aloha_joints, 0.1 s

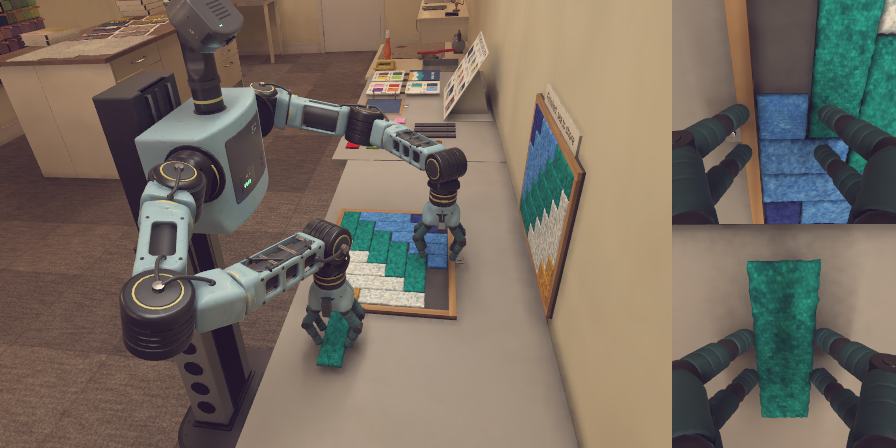R joints 69 74 -85 134 75 -83 61, 339 -245 31, 0 0 -100, 100 0 0, 43, tips 19 -29 131, 19 30 131, -19 30 131, -19 -29 131. L joints 75 12 -78 67 74 -93 53, 536 38 44, -3 0 -100, -100 1 3, 51, tips 19 33 131, 19 -34 131, -19 -35 131, -19 34 131. Torso joints 642. Base. Camera 510 -901 711, -19 82 -53, 98 18 -7
[1.307, 0.208, -1.370, 1.166, 1.298, -1.618, 0.920, 0.46, 0.019, 0.033, 0.131, 0.019, -0.034, 0.131, -0.019, -0.035, 0.131, -0.019, 0.034, 0.131, 1.205, 1.300, -1.487, 2.347, 1.312, -1.449, 1.060, 0.39, 0.019, -0.029, 0.131, 0.019, 0.030, 0.131, -0.019, 0.030, 0.131, -0.019, -0.029, 0.131, 0.642, 0.000, 0.000, 0.000]

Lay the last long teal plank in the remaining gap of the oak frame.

[1.307, 0.343, -1.340, 1.350, 1.321, -1.668, 0.960, 0.47, 0.019, 0.034, 0.131, 0.019, -0.034, 0.131, -0.019, -0.034, 0.131, -0.019, 0.034, 0.131, 1.255, 1.202, -1.440, 2.291, 1.378, -1.524, 1.088, 0.25, 0.019, -0.027, 0.130, 0.019, 0.024, 0.130, -0.019, 0.024, 0.130, -0.019, -0.023, 0.130, 0.642, 0.000, 0.000, 0.000]
